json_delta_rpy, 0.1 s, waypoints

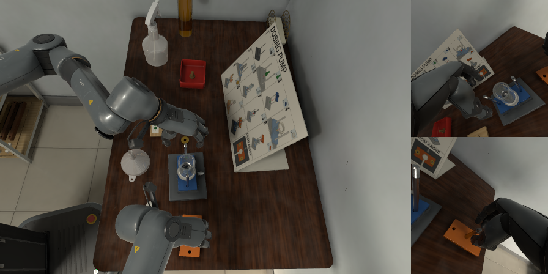R 579 -130 94, 0 -1 -100, 95 -32 0, 28, tips 17 25 124, 26 70 125, 6 70 125, -15 69 121. L 613 89 197, -1 1 -100, -98 18 1, 68, tips 17 -4 124, 27 -89 125, 6 -89 125, -16 -89 121. Camera 555 -217 844, 17 42 -89, 96 -27 5

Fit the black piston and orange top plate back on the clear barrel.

{"right": {"position": {"x": -0.7, "y": -0.6, "z": -6.5}, "grip": 0.16, "thumb": {"thumb_x": 0.0, "thumb_y": 5.9, "thumb_z": 0.0}, "index": {"index_x": -1.1, "index_y": -8.6, "index_z": 0.0}, "middle": {"middle_x": 0.0, "middle_y": -7.8, "middle_z": 0.0}, "ring": {"ring_x": 0.2, "ring_y": -7.0, "ring_z": 0.0}}, "left": {"position": {"x": -0.1, "y": -0.7, "z": -0.5}, "rotation": {"roll": 0.0, "pitch": 0.0, "yaw": -0.5}, "thumb": {"thumb_x": -0.1, "thumb_y": -0.4, "thumb_z": 0.0}, "index": {"index_x": -0.1, "index_y": 0.5, "index_z": 0.0}, "middle": {"middle_x": 0.0, "middle_y": 0.6, "middle_z": 0.0}, "ring": {"ring_x": 0.4, "ring_y": 0.9, "ring_z": -0.1}}}
